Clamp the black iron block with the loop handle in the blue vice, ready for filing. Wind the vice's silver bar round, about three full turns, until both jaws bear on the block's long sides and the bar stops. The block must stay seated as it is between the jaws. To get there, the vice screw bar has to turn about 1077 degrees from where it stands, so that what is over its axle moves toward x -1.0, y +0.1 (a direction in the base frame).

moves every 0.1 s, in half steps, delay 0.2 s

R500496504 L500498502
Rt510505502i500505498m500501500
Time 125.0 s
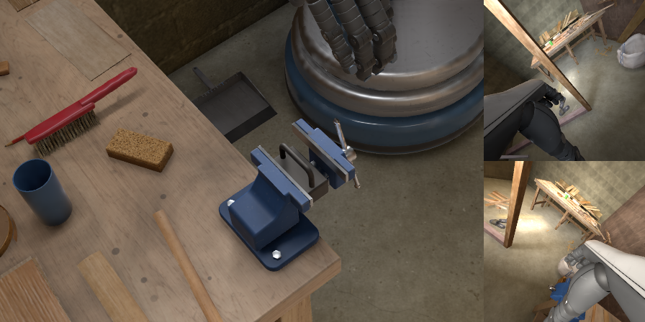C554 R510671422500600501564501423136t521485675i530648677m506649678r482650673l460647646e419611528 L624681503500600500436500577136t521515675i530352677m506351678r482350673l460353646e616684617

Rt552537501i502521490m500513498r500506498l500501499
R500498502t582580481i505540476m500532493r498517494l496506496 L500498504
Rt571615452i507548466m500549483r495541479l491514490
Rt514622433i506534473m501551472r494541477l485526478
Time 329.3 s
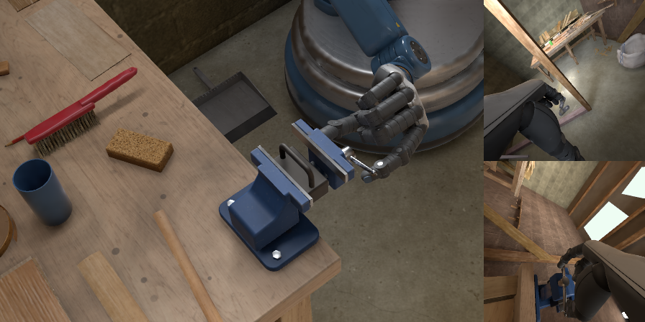C554 R513723405423495436554442440038t489528670i544613679m509562604r486558592l470556583e493681544 L624681503500600501436500577136t521516675i530352677m506351678r482350673l460353646e615683617

hold
R483482496472498481500
hold
R481482496472498481500
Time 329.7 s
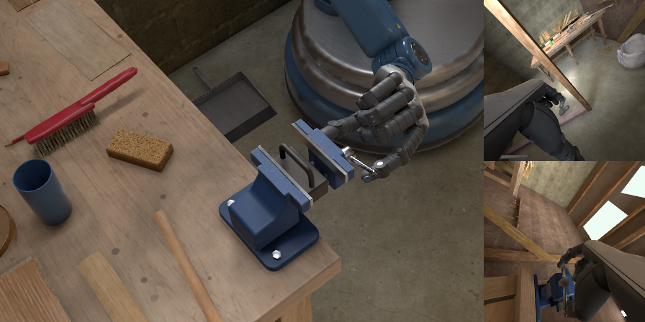C554 R513723405423495436554441440038t489529670i544613679m509562604r486558592l470556583e493681543 L624681503500600501436500577136t521516675i530352677m506351678r482350673l460353646e615683617

hold
R481482496472498481500
hold
R481482496472498481500
hold
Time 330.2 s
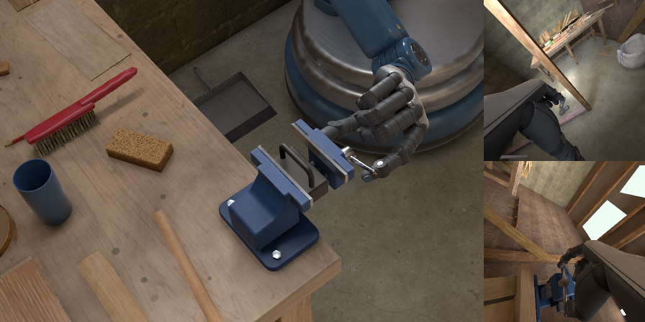C554 R513723405423494436554440441038t489529670i544613679m509562604r486558592l470556583e494681543 L624681503500600501436500577136t521516675i530352677m506351678r482350673l460353646e615683617

R481482496472498481500
R481482496472498479500
hold
R481482496472498481500
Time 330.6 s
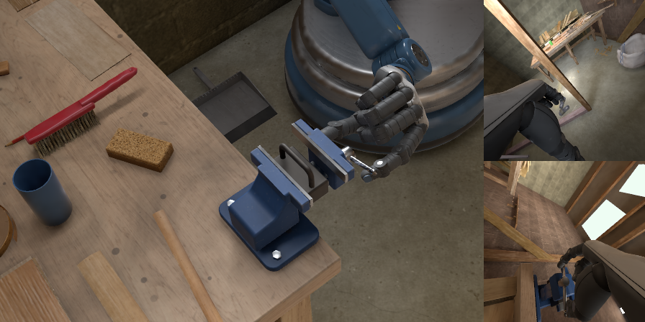C554 R513723405423495436553439441038t489529670i544613679m509562604r486558592l470556583e494681543 L624681503500600501436500577136t521516675i530352677m506351678r482350673l460353646e615683617

hold
R481482496470500481500
hold
R481482496472498481500
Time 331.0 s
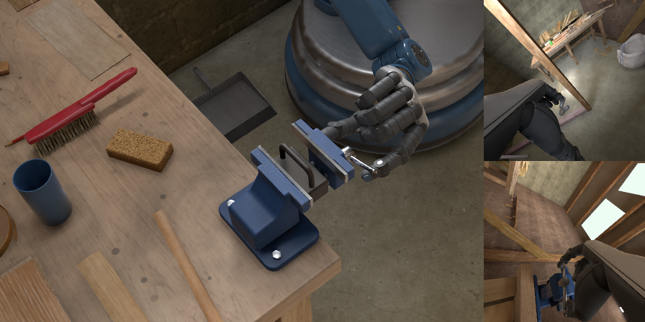C554 R513723405423495436553438442038t489529670i544613679m509562604r486558592l470556583e494681543 L624681503500600501436500577136t521516675i530352677m506351678r482350673l460353646e615683617

hold
hold
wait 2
R483482496472498481500
hold
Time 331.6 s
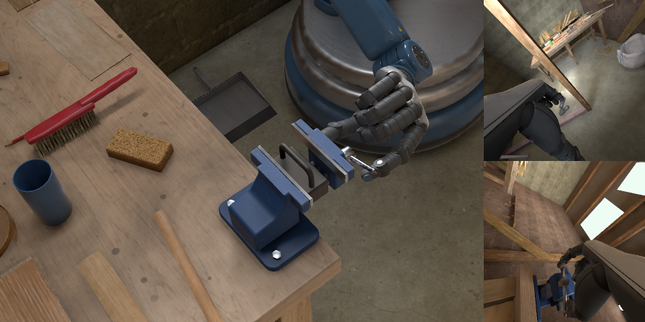C554 R513723405423494436552437442038t489529670i544613679m509562604r486558592l470556583e494681542 L624681503500600501436500577136t521516675i530352677m506351678r482350673l460353646e615683617

hold
hold
R483482496472498481500
hold
hold
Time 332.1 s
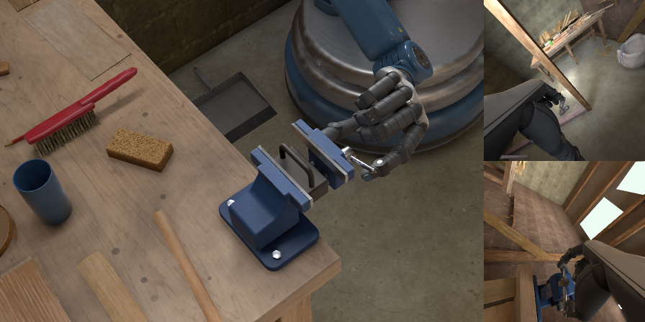C554 R513723405423494436552436443038t489528670i544613679m509562604r486558592l470556583e495681542 L624681503500600501436500577136t521516675i530352677m506351678r482350673l460353646e615683617

hold
R484482498472498481500
hold
hold
